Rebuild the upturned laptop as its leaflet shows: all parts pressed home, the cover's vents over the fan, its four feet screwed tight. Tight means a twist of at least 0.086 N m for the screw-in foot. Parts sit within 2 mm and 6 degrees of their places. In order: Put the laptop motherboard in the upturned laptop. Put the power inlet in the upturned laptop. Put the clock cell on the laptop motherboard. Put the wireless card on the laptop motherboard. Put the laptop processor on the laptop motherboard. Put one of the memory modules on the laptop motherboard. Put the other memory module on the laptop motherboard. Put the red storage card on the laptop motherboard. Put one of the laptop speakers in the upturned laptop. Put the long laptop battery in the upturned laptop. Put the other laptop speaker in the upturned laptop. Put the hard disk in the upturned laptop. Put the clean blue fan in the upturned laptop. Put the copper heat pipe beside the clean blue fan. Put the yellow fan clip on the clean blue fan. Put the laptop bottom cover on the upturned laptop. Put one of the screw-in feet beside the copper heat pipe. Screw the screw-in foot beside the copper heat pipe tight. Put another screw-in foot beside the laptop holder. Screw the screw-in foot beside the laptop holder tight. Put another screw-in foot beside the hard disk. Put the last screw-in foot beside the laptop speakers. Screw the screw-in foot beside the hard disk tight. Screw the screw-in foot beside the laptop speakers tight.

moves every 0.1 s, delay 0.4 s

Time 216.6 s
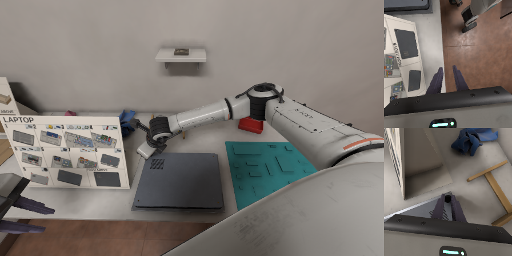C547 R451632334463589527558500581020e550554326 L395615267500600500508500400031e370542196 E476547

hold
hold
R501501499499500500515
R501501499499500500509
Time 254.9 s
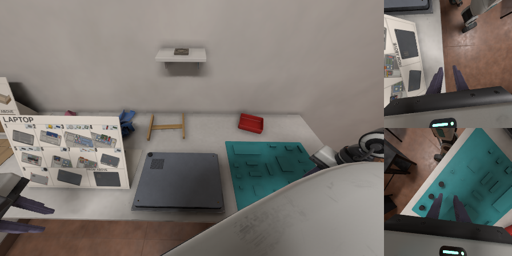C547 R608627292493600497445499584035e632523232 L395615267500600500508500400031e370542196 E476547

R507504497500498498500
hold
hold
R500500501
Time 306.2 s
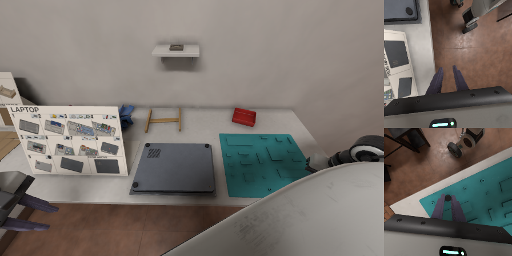C547 R610634296501600500418500557020e629506255 L398615269500600500509500400031e370543199 E476547

R438499522500457501500e506540545 L527503517500497500500
R437500520500457500500e501550551 L528503517500497500500
R436500519501456500500 L528502517
R435500512501456501500 L527502517501498499500
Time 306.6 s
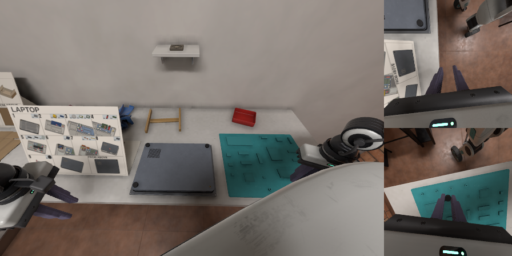C547 R596624301501600500404501529020e629506257 L409616276500600500513500401031e371546211 E476547

R435501502500457501500 L527502518501497499500
R436501490500457500500 L527503517500497500500
R437500481500456500500e455557545 L527503517500497500500e514502530
R438500476500456501500 L527505517500497500500
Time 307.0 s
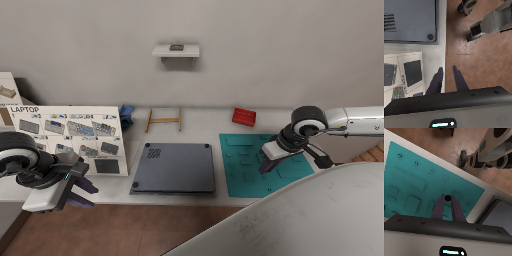C547 R568623310501600500407501463020e630527278 L421617283499600499517500401031e375549225 E476547

R441503475500459501500 L527507516501497500500
R453509479500470500500e448530526 L524511514
R467513484500482500500e462514518 L519513512500498499500
R482514491499491501500e482505508 L512515508
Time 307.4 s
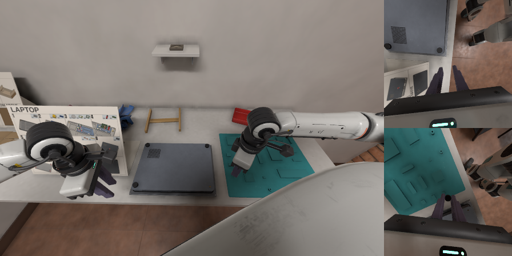C547 R540624306500600500450500413020e614555300 L433619291499600499521500402031e380551237 E476547

R494512497 L507515504
R500506500500500501500 L503509501501500500500
R501502500
hold
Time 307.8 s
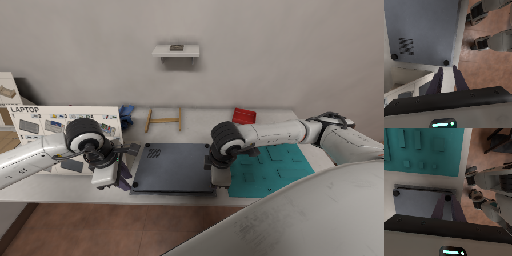C547 R519627298501600501495501400020e592568312 L443623297500600499525500403031e388554247 E476547

hold
hold
hold
hold
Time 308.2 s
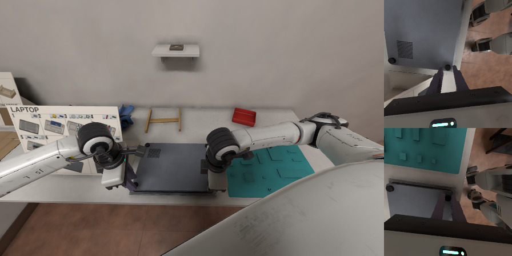C547 R518630297500600500498500400020e591569312 L445627298500600500525500403031e389556248 E476547

R501501501500497500500 L500504501500495500500
R501501501500495500500 L501508501500491500500
R501503501 L501510500500490500500
R500504500500499500500 L500509500500490500500
R500505500 L500507500500494500500
R500505500 L500505500500498500500
